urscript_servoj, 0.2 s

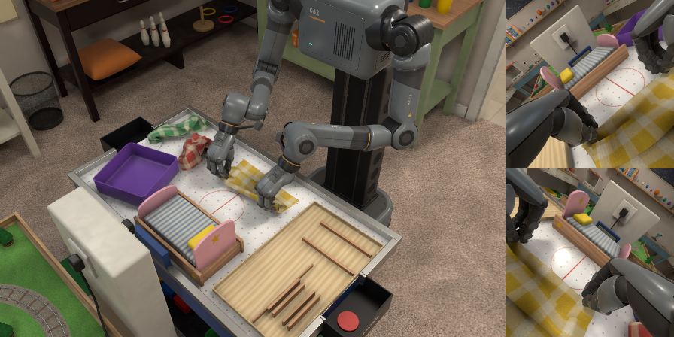R joints 8 13 -33 107 -2 -73 33, 537 -76 45, 0 5 -100, 99 12 0, 0, tips 16 42 124, 24 53 125, 6 51 125, -13 52 121. L joints 5 13 -28 109 0 -72 27, 538 108 45, 0 -4 -100, -99 13 -1, 0, tips 16 -39 124, 24 -52 125, 6 -52 125, -13 -48 121. Torso joints 629. Base. Camera 1203 753 1070, -50 -52 -69, -70 72 -4
servoj([0.1355, 0.2236, -0.5715, 1.8757, -0.0310, -1.2744, 0.5810]) # right
rq_move(255) # right
set_thumb([0.016, 0.042, 0.124]) # right
set_index([0.024, 0.053, 0.125]) # right
set_middle([0.006, 0.051, 0.125]) # right
set_ring([-0.013, 0.052, 0.121]) # right
servoj([0.0917, 0.2299, -0.4912, 1.9088, 0.0044, -1.2595, 0.4725]) # left
rq_move(255) # left
set_thumb([0.016, -0.039, 0.124]) # left
set_index([0.024, -0.052, 0.125]) # left
set_middle([0.006, -0.052, 0.125]) # left
set_ring([-0.013, -0.048, 0.121]) # left
set_torso([0.629])
set_base([0.000, 0.000, 0.0000])

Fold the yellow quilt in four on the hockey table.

servoj([0.1326, 0.2229, -0.5740, 1.8783, -0.0338, -1.2752, 0.5824]) # right
rq_move(239) # right
set_thumb([0.016, 0.032, 0.124]) # right
set_index([0.024, 0.062, 0.125]) # right
set_middle([0.006, 0.063, 0.126]) # right
set_ring([-0.014, 0.063, 0.122]) # right
servoj([0.0953, 0.2289, -0.4904, 1.9136, 0.0053, -1.2679, 0.4724]) # left
set_thumb([0.020, -0.066, 0.113]) # left
set_index([0.023, -0.035, 0.118]) # left
set_middle([0.006, -0.045, 0.121]) # left
set_base([0.000, 0.000, 0.0002])
